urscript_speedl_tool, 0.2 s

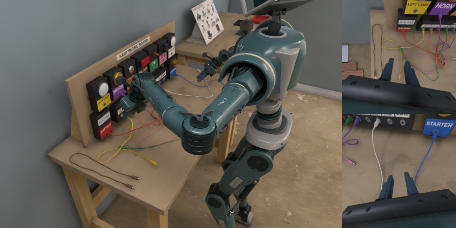R 171 796 1461, -68 74 -2, -3 0 100, 28. L -168 608 835, -36 87 34, 69 0 73, 28. Base. Camera 882, 0 59 81, 100 1 0

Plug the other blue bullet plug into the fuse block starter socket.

speedl(in_tool([-0.128, -0.208, -0.107, 0.53, 0.01, -0.59]), a=5) # right
rq_move(189) # right
speedl(in_tool([0.000, 0.000, 0.000, 0.00, 0.00, 0.00]), a=5) # left
rq_move(191) # left
set_base([0.000, 0.000, 0.00])
